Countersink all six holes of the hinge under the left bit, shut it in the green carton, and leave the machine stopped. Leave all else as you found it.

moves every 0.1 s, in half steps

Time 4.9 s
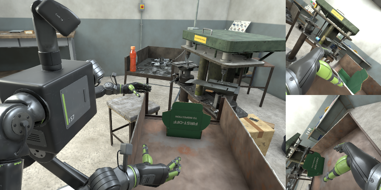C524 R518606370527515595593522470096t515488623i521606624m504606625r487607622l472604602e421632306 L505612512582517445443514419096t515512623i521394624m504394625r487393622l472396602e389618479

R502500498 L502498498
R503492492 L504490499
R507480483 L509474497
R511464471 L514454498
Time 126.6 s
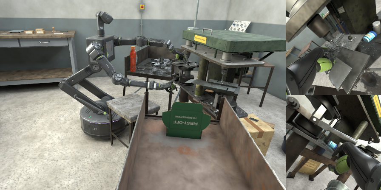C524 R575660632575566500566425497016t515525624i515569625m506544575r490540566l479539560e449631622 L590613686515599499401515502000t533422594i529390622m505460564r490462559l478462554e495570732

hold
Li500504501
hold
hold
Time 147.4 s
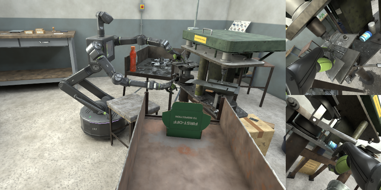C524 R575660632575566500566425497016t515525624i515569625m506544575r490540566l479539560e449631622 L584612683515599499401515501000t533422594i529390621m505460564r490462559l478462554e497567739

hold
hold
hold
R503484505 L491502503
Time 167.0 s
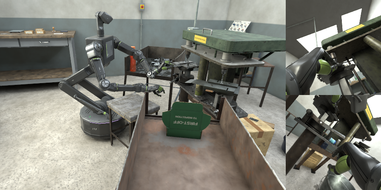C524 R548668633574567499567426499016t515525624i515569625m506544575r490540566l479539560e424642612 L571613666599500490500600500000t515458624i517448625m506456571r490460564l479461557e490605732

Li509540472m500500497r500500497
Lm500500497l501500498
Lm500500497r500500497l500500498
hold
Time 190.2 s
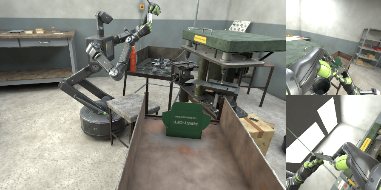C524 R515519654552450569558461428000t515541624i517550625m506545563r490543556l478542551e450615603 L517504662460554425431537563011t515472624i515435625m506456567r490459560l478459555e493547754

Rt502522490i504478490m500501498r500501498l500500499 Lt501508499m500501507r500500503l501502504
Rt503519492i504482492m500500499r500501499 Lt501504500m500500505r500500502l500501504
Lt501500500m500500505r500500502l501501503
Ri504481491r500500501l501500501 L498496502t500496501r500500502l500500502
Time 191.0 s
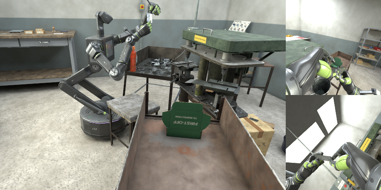C524 R515519654552450569558461428000t514540624i517551625m506545562r490544556l478542551e450615603 L517504662460554426431537563012t515473625i515435625m507457574r490459565l478461559e493547754

L501496504t500497500
L507488517
L513478531
L517474540t500498499
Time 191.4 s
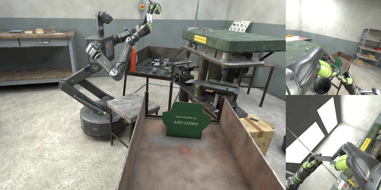C524 R515519654552451569558461428000t514540624i517551625m506545562r490544556l478542551e451615603 L519502666460554426432537563010t515471625i515435625m507457574r490459566l478461560e493545755

L519480542502498500500
L520502534510490500500t500501500
Rt505520492m500500501 L520524524517484497500
L521544520523480496500
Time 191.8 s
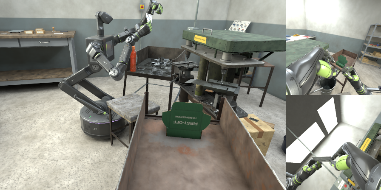C524 R515519654552451569558461428000t514540624i517551625m506545562r490544556l478542551e450615603 L525504672467560427427532560010t515471624i515435625m507457574r490459566l478461560e492543757

L521556518525476496500e501502531
L523560518527474497500e498502532
R500500500 L523562518527474497500e498500526
R504506501496504499500 L524560516527476497500e497500520
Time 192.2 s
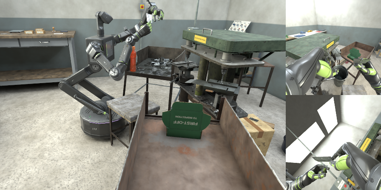C524 R515520654553451569557460428000t514540624i517551625m506545562r490544556l478542551e450615603 L531519676482575436417523551010t515471624i515435625m507457574r490459566l478461560e491544764

R510514500490510500500 L524560516527476495500
R516522499486516502500t505520491i503482492 L524560516527476495500
R522530500481520503500 L524560514527474497500
R526534501477524502500 L526560515527474497500
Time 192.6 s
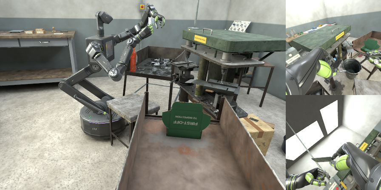C524 R520526654562460567549452427000t515541624i518551626m506545562r490544556l478542551e449616602 L537533680495587451409517538010t515471624i515435625m507457574r490459566l478461560e491544767

R528538501475526502500 L526560517527476497500
R528538501475526502500e493502495 L526562517527476495500
R528538503473526501500t506523489i503477488 L524562514529474495500
R528538503473526501500t505519492i502481491 L524562514527474497500
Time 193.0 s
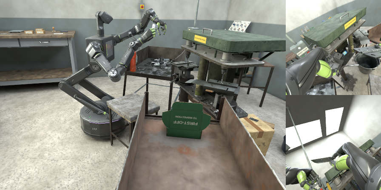C524 R527535654575473560535439429000t514541623i517551625m506545562r490544556l478542551e447617601 L544547684506595470404513523010t515471624i515435625m507457574r490459566l478461560e491544766

R530538501475526502500t506521490i503479490 L524562512527476497500e501496484
R530538503475526502500i504480491 L526564513527476497500
R526534502477524502500t506520492i503482493 L524554512525478496500
R514520502486514502500t507522491i504480491 L513532508515486496500
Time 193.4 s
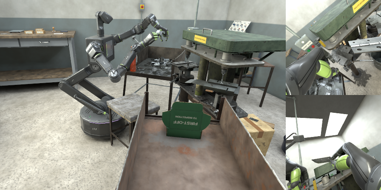C524 R534544654586484549524427435000t514540623i517551626m506545562r490544556l478542551e447619603 L550560687512599489401513509010t515471624i515435625m507457574r490459566l478461560e492544762

R504504503t506520492i503481492 L501508504
hold
Rt507521491i503483492
hold
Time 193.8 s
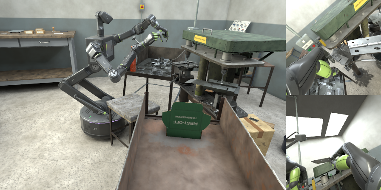C524 R534544654586484549523427436000t514540624i517551625m506545562r490544556l478542551e447619603 L550560688513599490401514508010t515471624i515435625m507457574r490459566l478461560e492544762

R498498500
L498498498
R498496498
hold
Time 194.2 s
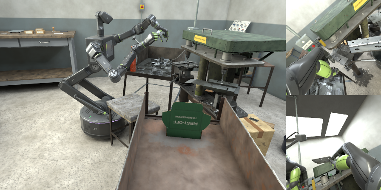C524 R534544653586484549523427436000t514540624i517551625m506545562r490544556l478542551e447619603 L550560687513599490401513509010t515471624i515435625m507457574r490459566l478461560e492544761

hold
hold
R512516502490510500500e502500500 L509528506510492500500
R524532504480522501500e503504507 L521560508518484499500
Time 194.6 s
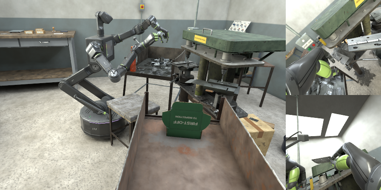C524 R536546653588487545520424439000t514540624i517551625m506545562r490544556l478542551e447619603 L551565688513599495401513505010t515471624i515435625m507457574r490459566l478461560e492545760

R532540503475526502500e506506511 L528574503513488498500
R532540503475526502500t508522490i504480491 L524570502504496499500
R530540505473526501500t507520491i503482492 L516556503
R530538505473526501500t508522490i504480491 L510536502
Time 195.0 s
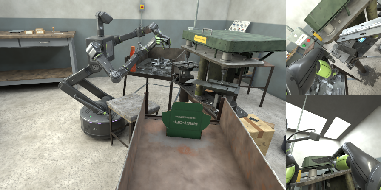C524 R544556653596495529510413451000t515541623i518551626m506545562r490544556l478542551e448620606 L556578688513599500401513502010t515471624i515435625m507457574r490459566l478461560e495551758

R530540503473526501500t507520491i503482492 L504518501
R530540503475526502500t507519492i502481492e509502518
R532540503475526502500e511500518
R532538503475526502500e513502520
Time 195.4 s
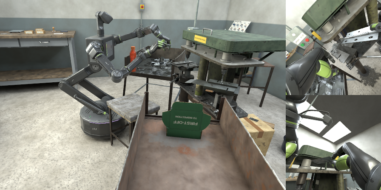C524 R551565653600500509503406467000t515541624i518551626m506545562r490544556l478542551e450621609 L557580688514599500401514502010t515471624i515435625m507457574r490459566l478461560e495552759

R532540503475526502500e512504522
R532542505475526502500e514502525
R532542503475526502500
R530542505475526502500
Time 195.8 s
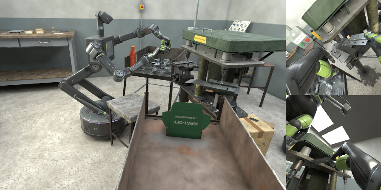C524 R559575653599502489500401485000t515540624i518551626m506545562r490544556l478542551e453622614 L557580688514599500401514502010t515471624i515435625m507457574r490459566l478461560e495552759

R528542505475526502500
R527546507475524502500
R531564511484516501500
R531578511494508501500
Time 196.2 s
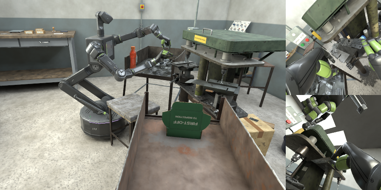C524 R566587654597500475500400500000t516540624i518551626m506545562r490544556l478542551e456623621 L557580688514599500401514502010t515471624i515435625m507457574r490459566l478461560e495552759

R528584513t507520491
R522578514
R514562513
R509544508
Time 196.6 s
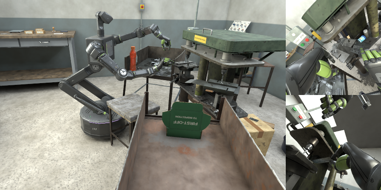C524 R570603657597500474500400500000t516540624i518551626m506545562r490544556l478542551e458624629 L557580688514599500401514502010t515471624i515435625m507457574r490459566l478461560e495552759

R505530505
R502520502
R500516500
R498516500
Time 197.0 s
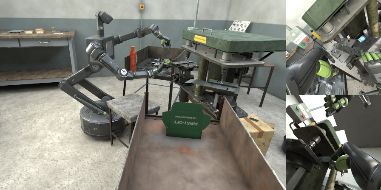C524 R571608657597500474500400500000t517540624i518551626m506545562r490544556l478542551e458624631 L557580688514599500401514502010t515471624i515435625m507457574r490459566l478461560e495552759

R498516500
R498514500
R498514500
R498514502
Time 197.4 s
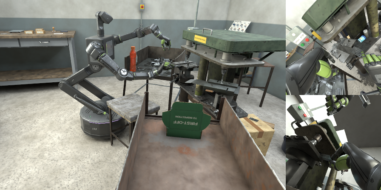C524 R571611657597500474500400499000t518540624i518551626m506545562r490544556l478542551e458625632 L557580688514599500401514502010t515471624i515435625m507457574r490459566l478461560e495552759

R498508502
hold
Rt505525489i503477489
Rt504521491i502482492
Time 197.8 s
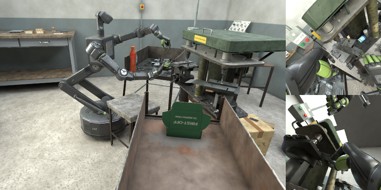C524 R571612657597500474500400499000t518540624i517551626m506545562r490544556l478542551e458625633 L557580688514599500401514502010t515471624i515435625m507457574r490459566l478461560e495552759

hold
Lt501500500i500499500
Lt519492499i500489501m499500509r500501503
Lt542473489i500458496m497482538r499500521l501502508
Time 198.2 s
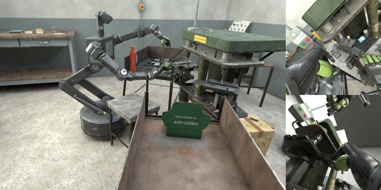C524 R571612657597500474500400500000t518540624i517551625m506545562r490544556l478542551e458625633 L557580688514599500401514502010t526468625i515429626m506457580r490460568l479461560e495552759

Lt549455473i504435482m496435550r495468550l495488534
Lt531444459i507440474m496402524r493415542l485449543
Lt498446458i509465479m500408489r493398508l479423521
Lt489467473i508487489m502449476l483433495
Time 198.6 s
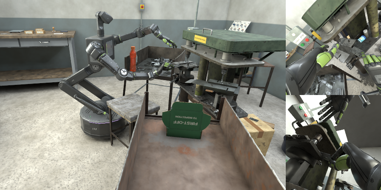C524 R571612657597500474500400500000t518540624i517551625m506545562r490544556l478542551e458625633 L557580688514599500401514502030t565403578i523362603m503356611r483370611l461401602e495552759

Rt503521491 Lt490486488i505495495m502489492r500480489l493472489
Lt497500502i503503502m501515511r501502501l499492494
Ri503483492 Lt496509511i503512510m501567520r502539519l502511507
Rt503520491i503484492 Lt488516518i503525518m501601487r505585501l510547510
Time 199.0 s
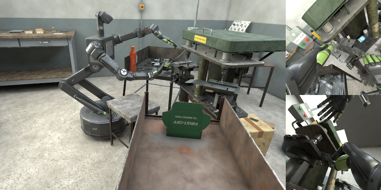C524 R571612657597500474500400500000t518540624i517551625m506545562r490544556l478542551e458625633 L557580688514599500401514502007t556402582i528368607m505393626r484383617l460392597e495552759

Ri503483492 Lt478521516m501588452r507594459l518575483
Rt503519491i503484492 Lt480516510m501543441r506561442l516562458
Ri503482492 Li500507504r502517454l512528453
Rt503517491i503483492 Lt496502500i500506503
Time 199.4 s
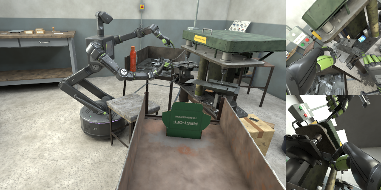C524 R571612657597500474500400500000t518541623i517552625m506545563r490544556l478542551e458625633 L557580688514599500401514502000t534420595i529386620m506460566r490463563l478463559e495552759

Rt502518492i503483493 Lt499502500m500500496r500499493
Lr500499497
Ri501481492 Ll500500499
Rt502522490i502477489
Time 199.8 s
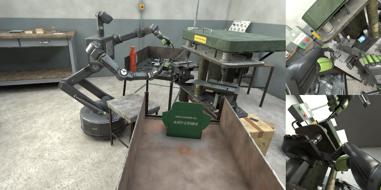C524 R571612657597500474500400499000t518540623i518551626m506545563r490544556l478542551e458625633 L557580688514599500401514502000t534422594i529390621m506460564r490462559l478463555e495552759

Rt502524489i502476488 Lt499500500
Rt502520492i503482492 Lt499500500
hold
hold
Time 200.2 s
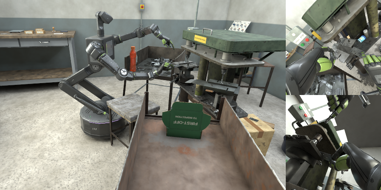C524 R571612657597500474500400500000t517540624i517551625m506545563r490544556l478542551e458625633 L557580688514599500401514502000t533422595i529390621m506460564r490462559l478463555e495552759

hold
hold
hold
hold
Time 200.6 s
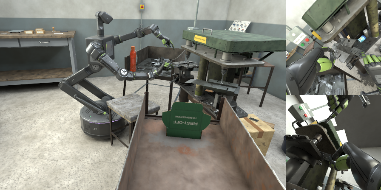C524 R571612657597500474500400500000t517540624i517551625m506545563r490544556l478542551e458625633 L557580688514599500401514502000t533422595i529390621m506460564r490462559l478463555e495552759

hold
hold
hold
hold
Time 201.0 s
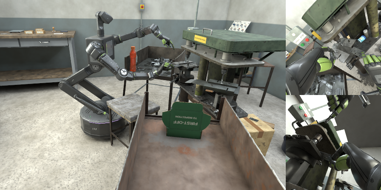C524 R571612657597500474500400500000t517540624i517551625m506545563r490544556l478542551e458625633 L557580688514599500401514502000t533422595i529390621m506460564r490462559l478463555e495552759

Rt501520492
hold
hold
hold
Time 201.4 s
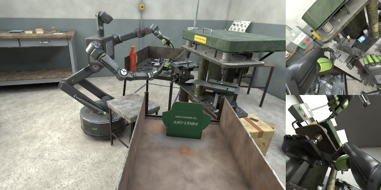C524 R571612657597500474500400500000t517540624i517551625m506545563r490544556l478542551e458625633 L557580688514599500401514502000t533422595i529390621m506460564r490462559l478463555e495552759

hold
hold
hold
hold
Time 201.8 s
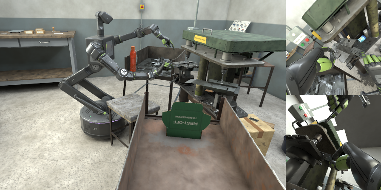C524 R571612657597500474500400500000t517540624i517551625m506545563r490544556l478542551e458625633 L557580688514599500401514502000t533422595i529390621m506460564r490462559l478463555e495552759

hold
hold
hold
hold
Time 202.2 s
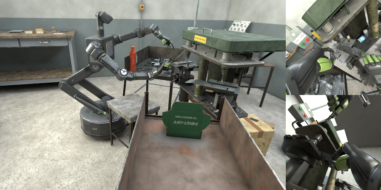C524 R571612657597500474500400500000t517540624i517551625m506545563r490544556l478542551e458625633 L557580688514599500401514502000t533422595i529390621m506460564r490462559l478463555e495552759

hold
hold
hold
hold
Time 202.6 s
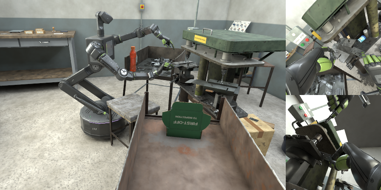C524 R571612657597500474500400500000t517540624i517551625m506545563r490544556l478542551e458625633 L557580688514599500401514502000t533422595i529390621m506460564r490462559l478463555e495552759

hold
Rt500520492i504481492
hold
hold
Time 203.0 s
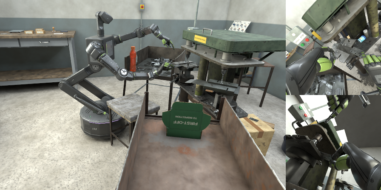C524 R571612657597500474500400500000t516541624i516552626m506545563r490544556l478542551e458625633 L557580688514599500401514502000t533422595i529390621m506460564r490462559l478463555e495552759

hold
hold
hold
hold
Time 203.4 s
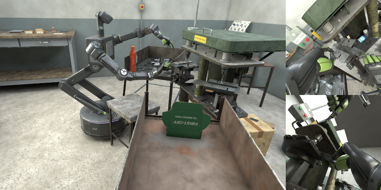C524 R571612657597500474500400499000t516540624i516552626m506545563r490544556l478542551e458625633 L557580688514599500401514502000t533422595i529390621m506460564r490462559l478463555e495552759

hold
hold
hold
hold
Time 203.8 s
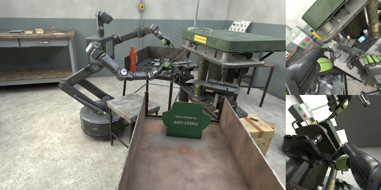C524 R571612657597500474500400499000t516540624i516552626m506545563r490544556l478542551e458625633 L557580688514599500401514502000t533422595i529390621m506460564r490462559l478463555e495552759

hold
hold
hold
hold
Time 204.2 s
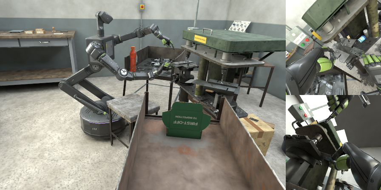C524 R571612657597500474500400500000t516540624i516552626m506545563r490544556l478542551e458625633 L557580688514599500401514502000t533422595i529390621m506460564r490462559l478463555e495552759

hold
hold
hold
hold
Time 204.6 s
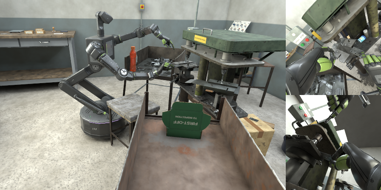C524 R571612657597500474500400499000t516540624i516552626m506545563r490544556l478542551e458625633 L557580688514599500401514502000t533422595i529390621m506460564r490462559l478463555e495552759

hold
hold
hold
hold
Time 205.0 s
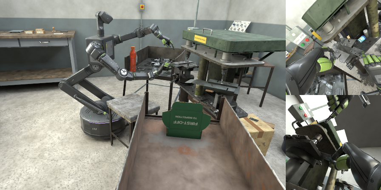C524 R571612657597500474500400499000t516540624i516552626m506545563r490544556l478542551e458625633 L557580688514599500401514502000t533422595i529390621m506460564r490462559l478463555e495552759

Rt500520491i504480491
hold
hold
hold
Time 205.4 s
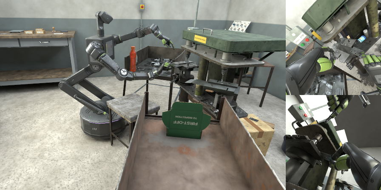C524 R571612657597500474500400499000t516540624i517552626m506545563r490544556l478542551e458625633 L557580688514599500401514502000t533422595i529390621m506460564r490462559l478463555e495552759

hold
hold
hold
hold
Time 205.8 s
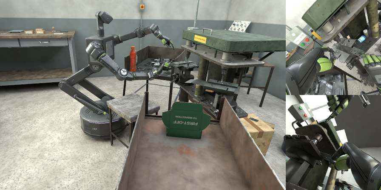C524 R571612657597500474500400499000t516540624i517552626m506545563r490544556l478542551e458625633 L557580688514599500401514502000t533422595i529390621m506460564r490462559l478463555e495552759

hold
hold
hold
hold
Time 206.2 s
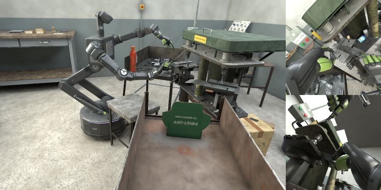C524 R571612657597500474500400499000t516540624i517552626m506545563r490544556l478542551e458625633 L557580688514599500401514502000t533422595i529390621m506460564r490462559l478463555e495552759

hold
hold
R500494498497498504500
R500490500496494510500
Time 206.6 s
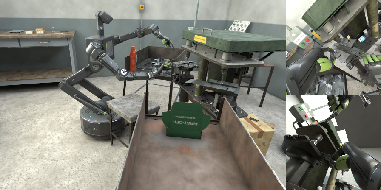C524 R571612657597502475502400501000t516540624i517552626m506545563r490544556l478542551e458625632 L557580688514599500401514502000t533422595i529390621m506460564r490462559l478463555e495552759

R500488500496494511500t499522490i504478490
R498490502494494511500t499520491i504480491
R499490506494494509500
R503492509497494508500
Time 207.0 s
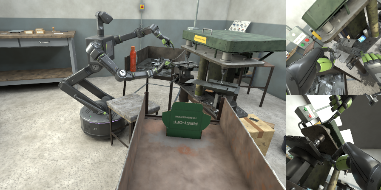C524 R571610658597509479510401504000t515541624i517552626m506545563r490544556l478542551e456625627 L557580688514599500401514502000t533422595i529390621m506460564r490462559l478463555e495552759

R504492511499496506500
R503494509497496506500
hold
R498496502
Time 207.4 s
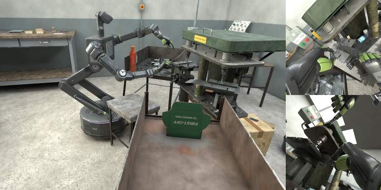C524 R572610659598512481513401506000t515541624i517552626m506545563r490544556l478542551e456625627 L557580688514599500401514502000t533422595i529390621m506460564r490462559l478463555e495552759

hold
hold
hold
hold
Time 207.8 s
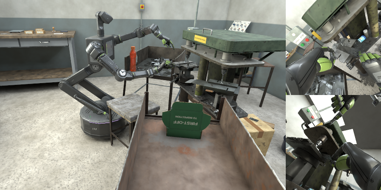C524 R572610660598511481513401506000t515541624i517552626m506545563r490544556l478542551e456625627 L557580688514599500401514502000t533422595i529390621m506460564r490462559l478463555e495552759

hold
hold
hold
hold
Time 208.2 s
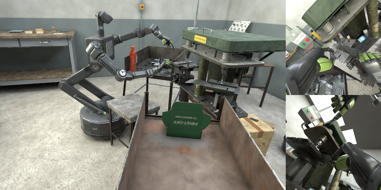C524 R572610660598511481513401506000t515541624i517552626m506545563r490544556l478542551e456625627 L557580688514599500401514502000t533422595i529390621m506460564r490462559l478463555e495552759

hold
hold
hold
hold
